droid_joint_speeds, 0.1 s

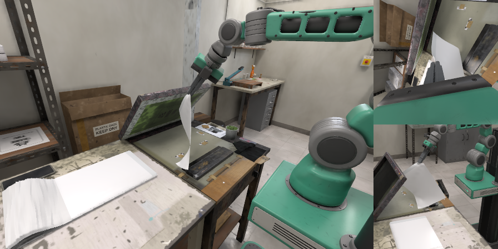R joints -8 -34 40 92 3 47 62, 543 58 1147, 57 5 -82, -67 -54 -50, 2. Torso joints 504. Camera 71 598 1313, 61 -68 -40, -73 -68 5

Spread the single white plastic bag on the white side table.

[-0.68, 0.11, -0.15, -0.20, 0.52, 0.17, 0.20, 0.96, 0.000]
